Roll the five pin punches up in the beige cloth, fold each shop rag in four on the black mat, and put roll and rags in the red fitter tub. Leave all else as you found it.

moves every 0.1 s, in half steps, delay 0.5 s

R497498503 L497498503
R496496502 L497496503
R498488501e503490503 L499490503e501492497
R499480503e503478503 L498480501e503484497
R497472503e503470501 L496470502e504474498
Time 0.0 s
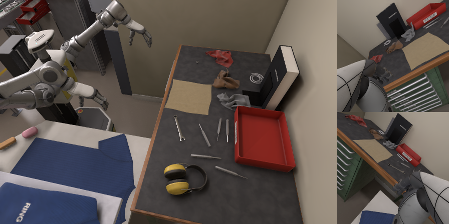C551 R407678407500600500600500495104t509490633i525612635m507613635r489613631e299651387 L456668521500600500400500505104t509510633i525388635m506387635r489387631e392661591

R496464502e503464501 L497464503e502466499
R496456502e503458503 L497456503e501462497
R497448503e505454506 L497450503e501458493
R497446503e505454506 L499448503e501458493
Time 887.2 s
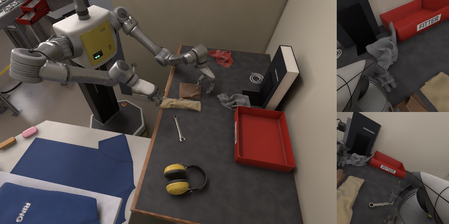C551 R483685419525597504587480455026t515530634i525572635m506572635r489572631e374605391 L554712464472594481406478527046t513480634i525418635m506418635r489417632e492703537

L497458503499504487500
L497460503498506490500
L498460505498506492500e513484505
L497462508499504494500e513482505
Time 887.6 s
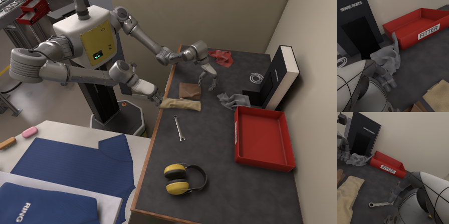C551 R482685419525597504587480455026t515530634i525572635m506572635r489572631e374605391 L556704464479596479405486529046t513480634i525418635m506418635r489417632e494701537

L497462508500504496500
L497462508502504495500
L497460508502504495500
L498460510500506496500
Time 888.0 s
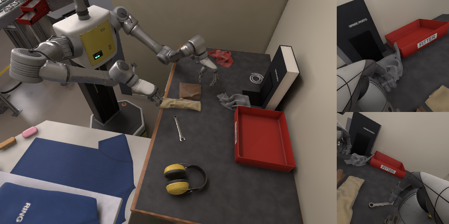C551 R482685419525597504587480455026t515530634i525572635m506572635r489572631e374605391 L556694464488597479406495534046t513480634i525418635m506418635r489417632e496699538

L497462512500506496500
L495460513502504495500
L495458513502504495500
L495460513503506497500
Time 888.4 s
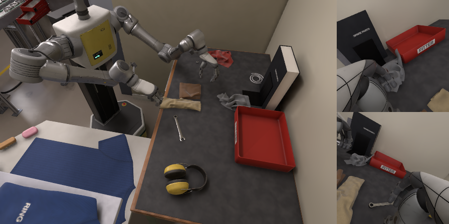C551 R482685419525597504587480455026t515530634i525572635m506572635r489572631e375605391 L556687465491597480407499536046t513480634i525418635m506418635r489417632e498696538

L495464513501506497500
L494466511500504496500
L494472511500502496500
L495480509501502497500
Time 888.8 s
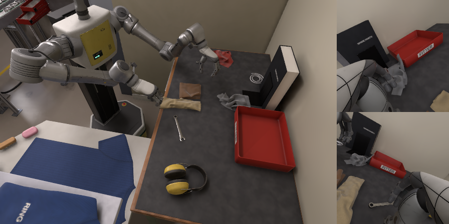C551 R482685419525597504587480455026t515530634i525572635m506572635r489572631e375605391 L555678468494598481408502540046t513480634i525418635m506418635r489417632e500692539

L496486506501502497500
hold
L497496503
hold
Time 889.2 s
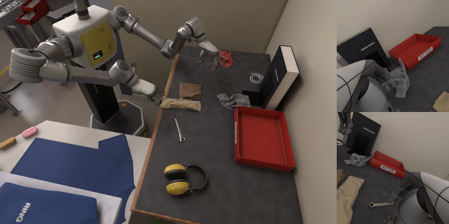C551 R482685419525597504587480455026t515530634i525572635m506572635r489572631e375605391 L555672470496598482410504543046t513480634i525418635m506418635r489417632e502689539

hold
Le506494508
Le524482538
L499498503e536468565
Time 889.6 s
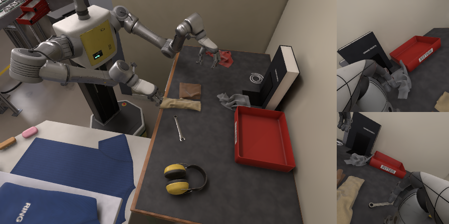C551 R482685419525597504587480455026t515530634i525572635m506572635r489572631e375605391 L554669471498598482410506543046t513480634i525418635m506418635r489417632e502688539

Le540454574
Le539442575
Le533438573
Le529430568
Le524426562
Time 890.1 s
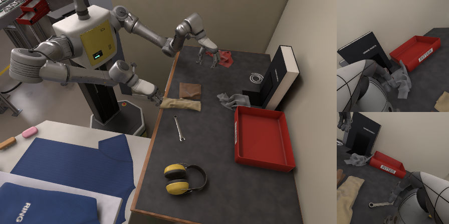C551 R482685419525597504587480455026t515530634i525572635m506572635r489572631e374605391 L554669471498598483410506543046t513480634i525418635m506418635r489417632e507684547

Le519422555
Le513426547
hold
hold
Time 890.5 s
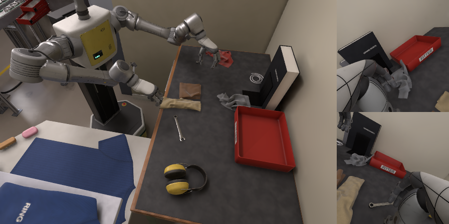C551 R482685419525597504587480455026t515530634i525572635m506572635r489572631e374605391 L554669471498599483410506543046t513480634i525418635m506418635r489417632e514671562

hold
L496504502498502501500t501496500i500502500m500502500r500502500
L493508503t501493500i500505500m500505500r500505500
L490514502499504498500t501493500r500505500
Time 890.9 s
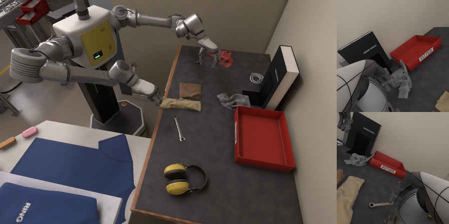C551 R482685419525597504587480455026t515530634i525572635m506572635r489572631e374605391 L554669471498599483410506543046t513480634i525418635m506418635r489417632e517657572

L490520502499506498500t501494500i500505500m500505500r500506500
L487530501498506501500t501495500i500505500m500505500r500506500
L486534502496508500500t501496500i500505500m500505500r500506500
L486534502497508499500t501496500i500505500m500505500r500506500e496522515
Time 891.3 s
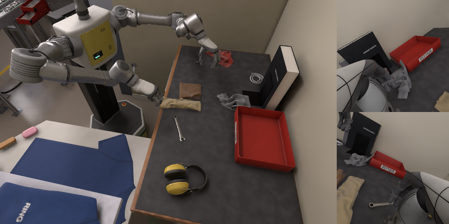C551 R483685419525597504587480455026t515530634i525572635m506572635r489572631e374605391 L554670471497598482410505544044t514479634i525419635m506419635r489418632e517658573

L486534502497508499500t501496500i500505500m500505500r500506500e496518515
L485536500497508499500t501496500i500505500m500505500r500506500
L487536500497508499500t501495500i500505500m500505500r500506500
L488536499497508499500t501495500i500505500m500505500r500506500
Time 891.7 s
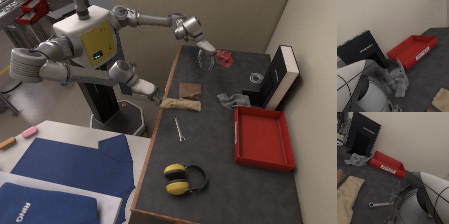C551 R483685419525597504587480455026t515530634i525572635m506572635r489572631e374605391 L552676471497598481412506548030t515471634i525425635m506425635r489426632e516663576

L488536497497508499500t501495500i500505500m500505500r500506500
L488536499497508499500t501495500i500505500m500505500r500506500
L488534499497506499500t501495500i500505500m500505500r500506500
L488536497497506499500t501495500i500506500m500505500r500505500
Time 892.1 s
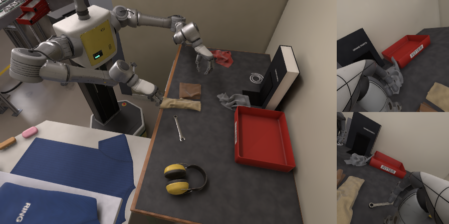C551 R482684419525597504587480455026t515530634i525572635m506572635r489572631e375605391 L549684471497598479416508553019t516467634i525431635m506431635r489433632e515667579

L489538496497506499500t501495500i500506500m500505500
L489538496497506499500t501496500i500506500m500505500
L489540496497506497500t500497499i500503499m500501499
L489540496498504496500t501491497i499506498m500503499
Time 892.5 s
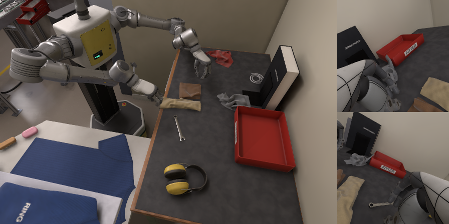C551 R483685419525597504587480455026t515530634i525572635m506572635r489572631e375605391 L547692470496597478419510558007t517461635i525437636m506438635r489440632e514673581

L489538496499504498500t501486495i498508496m500504498
L492534493t501494499i499504499m500502500
L492532488499502498500t500496499i499503499
L493526484499502498500t500497499
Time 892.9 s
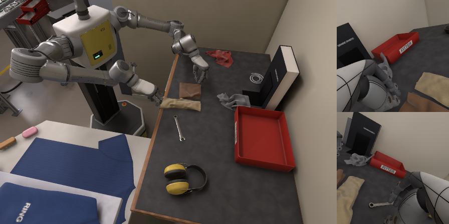C551 R483685419525597504587480455026t515530634i525572635m506572635r489572631e375605391 L545701469496597476422511561000t517456635i525443636m506444636r489444632e512679583

L493520479t500497499
L491518471
L491516467t500496499
L490510469t501491497i499507498m500502499r500504500
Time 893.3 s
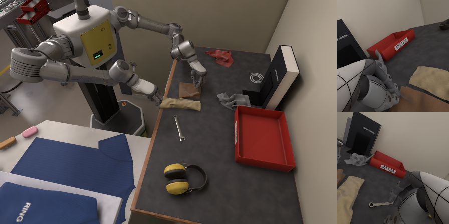C551 R483685419525597504587480455026t515530634i525572635m506572635r489572631e375605391 L544709467497597476423513563000t518454634i525443636m506445635r489444632e510684582

L494506477t501485494i498509496m500504498
L494506483t501485494i498510496
L495504489t501486495i498509496e500500487
Lt501487495
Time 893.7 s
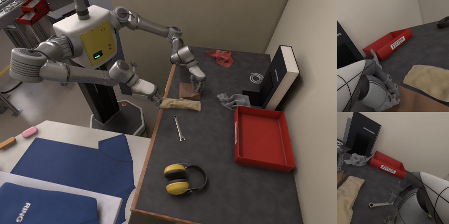C551 R483685419525597504587480455026t515530634i525572635m506572635r489572631e375605391 L542714461497597476424513564000t518454634i525444636m506445635r489444632e509687576

Lt501487495
Lt501487495
L498496501t501487495
L500490500t501487495
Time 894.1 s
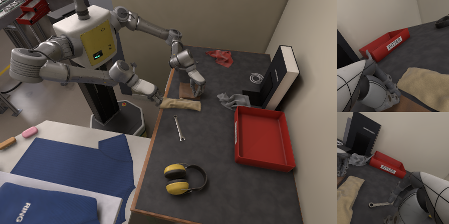C551 R482685419525597504587480455026t515530634i525572635m506572635r489572631e375605391 L541716457497597476424513564000t518452634i525444636m507446635r489448632e509688572

L501480502t501487495
L500468504t501487495
L500458504t501487495
L502450505t501487495
L504442509t501487495
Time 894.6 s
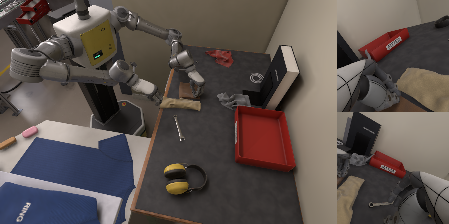C551 R482685419525597504587480455026t515530634i525572635m506572635r489572631e374605391 L541716456497597476424514564000t518452634i526444636m507446635r489448632e509687572

L503438512500498500500t501489496i498508497m500502499r500498500
L504440514t501492497i498507497r500496500
L505438515503498501500t500499499i499503499m499500500
L504440518503496501500m499500500e513456499
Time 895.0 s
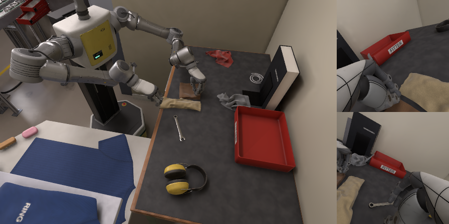C551 R482685419525597504587480455026t515530634i525572635m506572635r489572631e374605391 L542706457497597476424514563000t518452634i526444636m507446635r489448632e511683572

L505440520503496501500
L506440523504496500500m501500500
L505442526504494500500
L506442528
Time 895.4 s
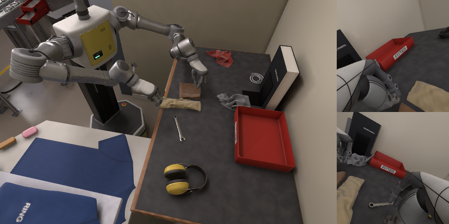C551 R483685419525597504587480455026t515530634i525572635m506572635r489572631e374605391 L543694460497597476423513562000t518453634i525444636m507446635r489445632e513676573

L505450526503496501500
L506458522
L504470518502498499500
L501478513502498499500
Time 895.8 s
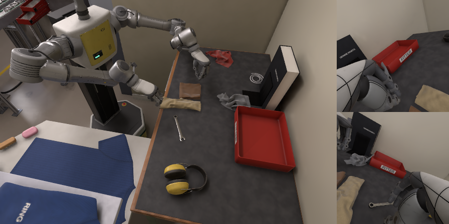C551 R483685419525597504587480455026t515530634i525572635m506572635r489572631e375605391 L545680465498598478420511559000t518454634i525444636m507445635r489444632e515667574

L499488507
hold
hold
hold
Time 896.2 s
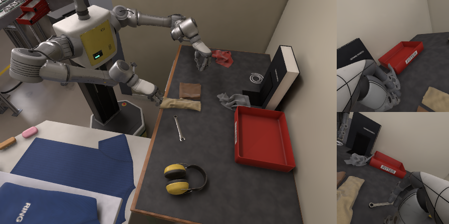C551 R483685419525597504587480455026t515530634i525572635m506572635r489572631e375605391 L546673469498598479419511558000t518454634i525444636m507445635r489444632e516662577

hold
hold
hold
L497496499
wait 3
Re504516494
Re496542482
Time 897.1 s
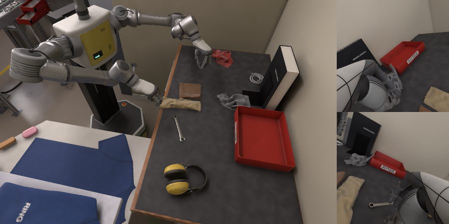C551 R483685419525597504587480455026t515530634i525572635m506572635r489572631e375605391 L546672470498598480419510558000t518454634i525444636m507445635r489444632e516661577

Re492564473
Re492572473
Re496572477
Re497578479
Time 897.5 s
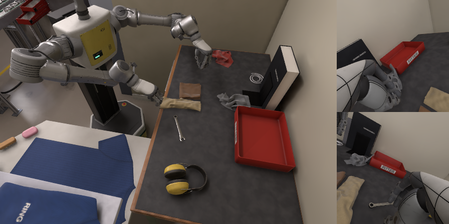C551 R483684419525597504587480456026t515530634i525572635m506572635r489572631e374606390 L546672470498598480419510558000t518454634i525444636m507445635r489444632e516661577

Re498580481 L497498503
Re500582485
Re504586489
Re506588493
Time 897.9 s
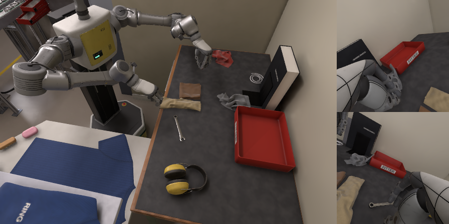C551 R482685419524597504587480455026t515530634i525572635m506572635r489572631e372620385 L546672470498598480419510558000t518454634i525444636m507445635r489444632e516661577

Re509588496
Re512594503
Re517592508
Re515564509
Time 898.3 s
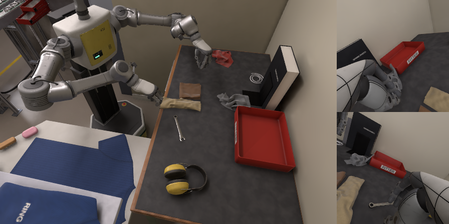C551 R482684419524597504587480455026t515530634i525572635m506572635r489572631e371637381 L546672470498598480419510558000t518454634i525444636m507445635r489444632e516661577

hold
hold
hold
Li500502499
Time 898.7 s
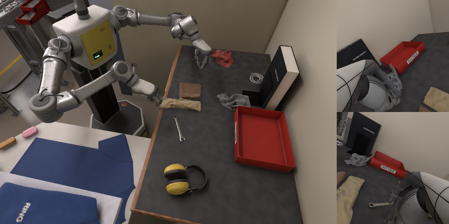C551 R482684419525597504587480455026t515530634i525572635m506572635r489572631e372656381 L546672470498598480419511558000t518454634i525444636m507445635r489444632e516661577

B501500501
B506498507
B514495516
B523491527
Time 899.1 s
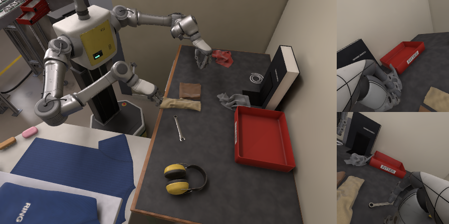C551 R482684419525597504587480455026t515530634i525572635m506572635r489572631e373659382 L546672470498598480419510558000t518454634i525444636m507445635r489444632e516661577

B532488537
Li499503499 B540486545
B545485551
B548484555
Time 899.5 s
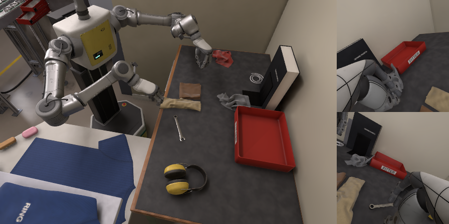C551 R486684420525597504588479458026t515530634i525572635m506572635r489572631e378659379 L549671472499598480418511556000t518454634i526444636m507445635r489444632e517661578

B549484556
B548484555
B544485551
B540487546
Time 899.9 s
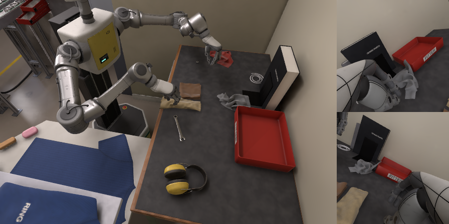C551 R512685421524597508593480469026t515530634i525572635m506572635r489572631e409659368 L567672481501598480411510545000t518454634i526444636m507445635r489444632e521661583

B534489539
B525491529
B516494519
hold
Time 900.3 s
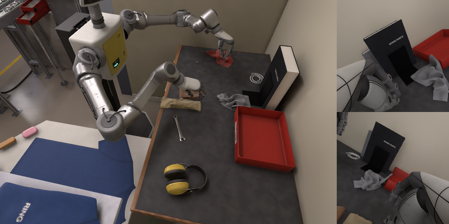C551 R543685429522597511597480485026t515530634i525572635m506572635r489572631e450659360 L587672498505598481405510529000t518454634i526444636m507445635r489444632e525661590

hold
hold
hold
hold
